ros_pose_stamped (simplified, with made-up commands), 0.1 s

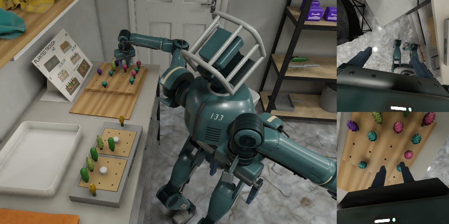R -32 -706 155, -8 -24 -97, -97 25 2, 40. L 320 260 353, 0 0 -100, 0 -100 0, 110. Base. Camera 727 416 960, -54 -53 -66, -71 70 2
right_pose: {position: {x: -0.0316, y: -0.7058, z: 0.1548}, orientation: {x: 0.610, y: -0.782, z: 0.070, w: 0.106}}
right_gripper: {position: 0.0397}
left_pose: {position: {x: 0.3196, y: 0.2595, z: 0.3527}, orientation: {x: 1.000, y: 0.000, z: 0.001, w: 0.000}}
left_gripper: {position: 0.1100}
base: {forward: 0.0000, left: 0.0000, turn_left: 0.000}

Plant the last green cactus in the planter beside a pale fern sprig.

right_pose: {position: {x: -0.0665, y: -0.7486, z: 0.1536}, orientation: {x: 0.586, y: -0.797, z: 0.083, w: 0.122}}
left_pose: {position: {x: 0.3196, y: 0.2595, z: 0.3521}, orientation: {x: 1.000, y: 0.000, z: 0.000, w: 0.000}}
base: {forward: 0.0001, left: 0.0000, turn_left: 0.000}
